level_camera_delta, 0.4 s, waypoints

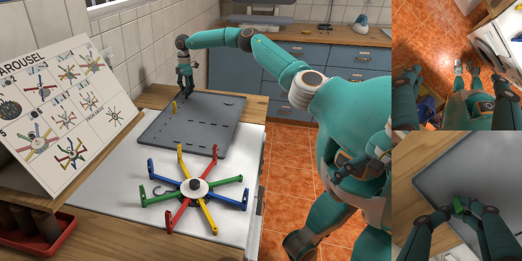R -53 548 1209, 2 100 -1, 66 -2 -75, 0, tips 0 -8 144, 12 11 148, -12 -2 142. L 326 383 354, 0 100 0, -51 0 86, 126, tips 0 75 145, 12 -74 147, -12 -74 147. Base. Camera 589, 0 54 84, 100 1 0

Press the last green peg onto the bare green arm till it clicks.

R499499500500500500500t500520489i500475487m500491495 L500500500 B500500500
